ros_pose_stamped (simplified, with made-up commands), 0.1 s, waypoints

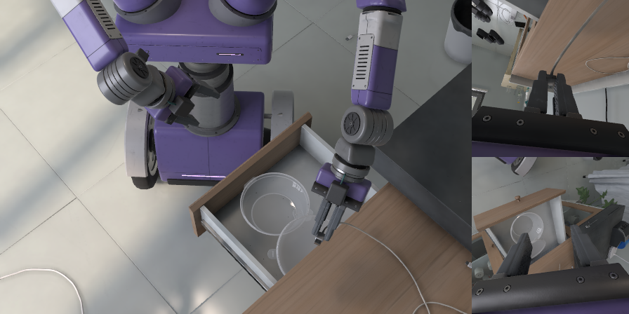R 410 55 371, -32 50 -81, -56 58 58, 60. L 628 301 283, 59 -28 -75, 42 91 -1, 14. Camera 1111 191 1410, -49 -5 -87, -6 100 -3
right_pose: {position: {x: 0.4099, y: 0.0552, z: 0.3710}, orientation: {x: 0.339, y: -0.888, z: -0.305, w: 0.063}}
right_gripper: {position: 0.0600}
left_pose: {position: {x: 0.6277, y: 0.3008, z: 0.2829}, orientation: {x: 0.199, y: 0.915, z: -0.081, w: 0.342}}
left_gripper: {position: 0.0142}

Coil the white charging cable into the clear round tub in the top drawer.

right_pose: {position: {x: 0.4394, y: 0.0767, z: 0.3858}, orientation: {x: 0.467, y: -0.732, z: -0.483, w: -0.112}}
left_pose: {position: {x: 0.6022, y: 0.2172, z: 0.3764}, orientation: {x: 0.203, y: 0.854, z: -0.126, w: 0.462}}
left_gripper: {position: 0.0003}
